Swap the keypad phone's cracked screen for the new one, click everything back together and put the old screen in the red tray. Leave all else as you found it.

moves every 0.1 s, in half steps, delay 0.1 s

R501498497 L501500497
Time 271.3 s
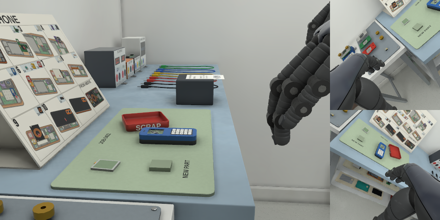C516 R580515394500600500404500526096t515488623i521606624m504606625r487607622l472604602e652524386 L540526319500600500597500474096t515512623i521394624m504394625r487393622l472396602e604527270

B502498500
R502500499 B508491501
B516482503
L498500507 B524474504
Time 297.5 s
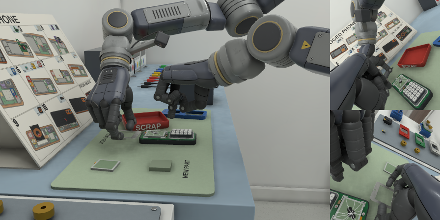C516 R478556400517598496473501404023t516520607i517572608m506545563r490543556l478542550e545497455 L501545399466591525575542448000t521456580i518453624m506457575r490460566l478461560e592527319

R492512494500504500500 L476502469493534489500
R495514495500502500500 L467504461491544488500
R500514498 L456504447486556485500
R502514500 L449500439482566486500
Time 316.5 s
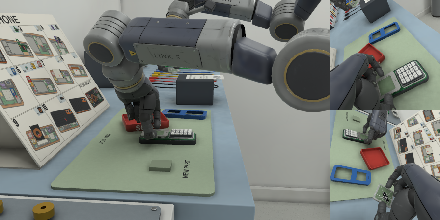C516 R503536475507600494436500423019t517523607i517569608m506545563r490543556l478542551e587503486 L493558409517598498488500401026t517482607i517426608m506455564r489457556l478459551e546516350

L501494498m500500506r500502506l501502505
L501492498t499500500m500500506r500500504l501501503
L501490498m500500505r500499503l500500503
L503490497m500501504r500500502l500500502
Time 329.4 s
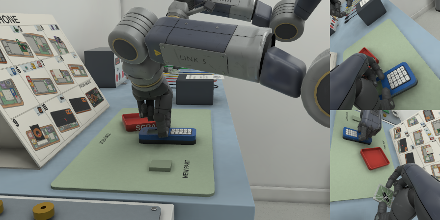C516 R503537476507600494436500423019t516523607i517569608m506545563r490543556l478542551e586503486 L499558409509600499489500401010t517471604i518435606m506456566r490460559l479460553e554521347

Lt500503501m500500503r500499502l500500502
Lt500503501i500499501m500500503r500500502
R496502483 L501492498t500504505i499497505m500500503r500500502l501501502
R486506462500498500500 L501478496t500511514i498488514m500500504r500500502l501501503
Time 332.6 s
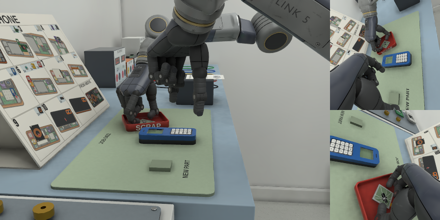C516 R486559434507600495444500417024t516520606i516573608m506545564r490543556l478541551e570509472 L507533380500600500540500408051t515498624i515408626m506456574r490460566l478461560e572527335

R502462500m500500506r500497505e493486514
R510462506m500500505r500497504l500500502
R520468514t499499501m500499504r500498504l501500502
R527460518t500499500m500499503r500500502
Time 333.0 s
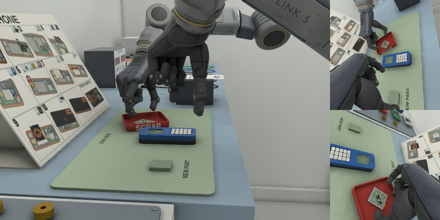C516 R486552435507600495444500417039t515510615i515584616m506544571r490540562l478539556e570507474 L507533380500600500540500408051t515498624i515408626m506456574r490460566l478461560e572527335

R530444519r500500502l500500502
R528436520l500500502
R528436520r500500502
R527448518r500501501l500500502
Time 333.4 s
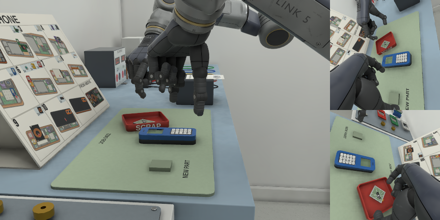C516 R492541439507600495444500417040t515509615i515584616m506543574r490539565l478539558e575506478 L507533380500600500540500408051t515498624i515408626m506456574r490460566l478461560e572527335

R525468516
R515484511
R507494502
hold
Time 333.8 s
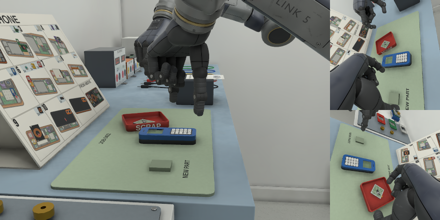C516 R497533443507600495444499417040t515509615i515584616m506543574r490540566l478539560e577505480 L507533380500600500540500408051t515498624i515408626m506456574r490460566l478461560e572527335

hold
hold
hold
hold
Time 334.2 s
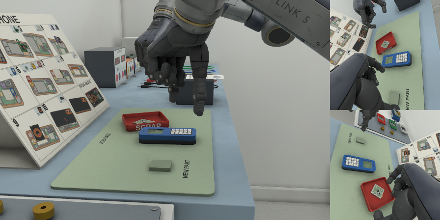C516 R497533443507600495444500417040t515509615i515584616m506543574r490540566l478539560e578505480 L507533380500600500540500408051t515498624i515408626m506456574r490460566l478461560e572527335

hold
hold
hold
hold
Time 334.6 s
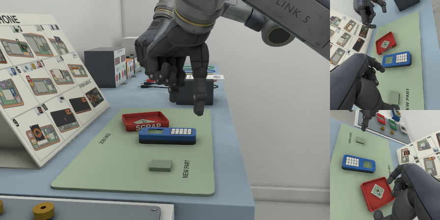C516 R497533443507600495444500417040t515509615i515584616m506543574r490540566l478539560e577505480 L507533380500600500540500408051t515498624i515408626m506456574r490460566l478461560e572527335

done
